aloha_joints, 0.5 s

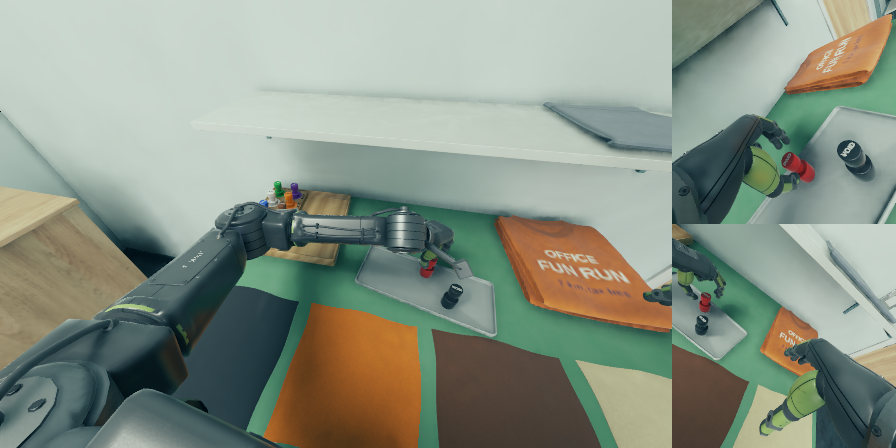R joints 29 126 -19 133 103 -47 34, 343 -359 223, 0 0 -100, 100 0 0, 96, tips 15 -12 123, 21 106 124, 4 106 125, -13 107 122, -28 104 102. L joints 75 16 -82 100 35 -64 57, 518 -94 78, 20 -13 -97, -82 52 -24, 45, tips 15 -17 124, 23 -77 126, 6 -77 125, -10 -40 66, -21 -39 59. Torso joints 336. Base. Head 18 42. Camera 101 24 512, 71 23 -67, 31 -95 0
[1.301, 0.275, -1.423, 1.739, 0.608, -1.125, 1.000, 0.47, 0.015, -0.017, 0.124, 0.023, -0.077, 0.126, 0.006, -0.077, 0.125, -0.010, -0.040, 0.066, -0.021, -0.039, 0.059, 0.514, 2.199, -0.333, 2.325, 1.791, -0.823, 0.601, 1.00, 0.015, -0.012, 0.123, 0.021, 0.106, 0.124, 0.004, 0.106, 0.125, -0.013, 0.107, 0.122, -0.028, 0.104, 0.102, 0.336, 0.000, 0.000, 0.000, 0.316, 0.732]

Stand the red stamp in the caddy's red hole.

[1.279, 0.275, -1.432, 1.734, 0.581, -1.110, 1.006, 0.44, 0.015, -0.019, 0.124, 0.023, -0.074, 0.126, 0.006, -0.075, 0.125, -0.010, -0.040, 0.066, -0.021, -0.039, 0.059, 0.515, 2.198, -0.334, 2.325, 1.791, -0.823, 0.600, 1.00, 0.015, -0.012, 0.123, 0.021, 0.106, 0.124, 0.004, 0.106, 0.125, -0.013, 0.107, 0.122, -0.028, 0.104, 0.102, 0.336, 0.000, 0.000, 0.000, 0.315, 0.732]
